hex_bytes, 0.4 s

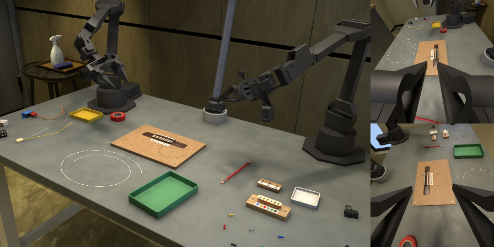R -221 401 1201, 69 63 -36, -52 8 -85, 66. L 127 391 1047, -77 52 38, 52 17 83, 16. Camera 607, 1 41 91, 100 -3 0

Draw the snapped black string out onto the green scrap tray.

800800800800800800000858802A9FA7D84D5F2C08
